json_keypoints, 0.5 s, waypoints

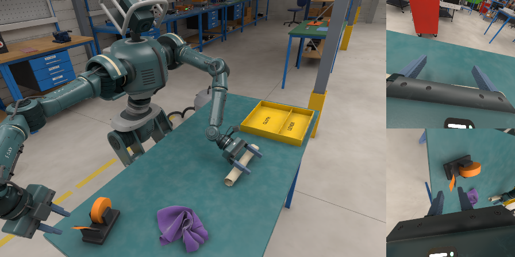R 312 -654 165, 7 42 -90, -31 87 38, 34. L 622 -42 42, 93 -4 -37, -5 -100 0, 110. Base. Camera 846 -793 693, -48 70 -53, 84 54 -5
{"right": {"points": [303.9, -704.0, 273.1, 320.2, -677.0, 154.2, 303.5, -630.0, 174.8]}, "left": {"points": [510.3, -36.8, 86.5, 618.7, -107.0, 42.3, 624.7, 22.9, 42.0]}, "base": [0.0, 0.0, 0.000]}

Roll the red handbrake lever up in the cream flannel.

{"right": {"points": [304.1, -704.1, 273.5, 320.1, -677.2, 154.6, 303.1, -630.3, 175.1]}, "left": {"points": [467.1, -36.7, 92.7, 575.8, -106.1, 47.9, 581.2, 23.8, 48.4]}, "base": [0.5, 0.4, 0.000]}
